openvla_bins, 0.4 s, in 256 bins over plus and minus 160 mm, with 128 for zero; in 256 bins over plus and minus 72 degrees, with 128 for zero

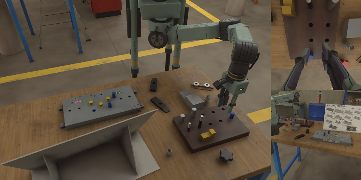R 362 63 895, 2 76 65, -31 -61 73, 32. Base. Camera 731, -2 -76 -65

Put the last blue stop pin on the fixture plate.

150 132 127 128 128 128 68 128 128 128
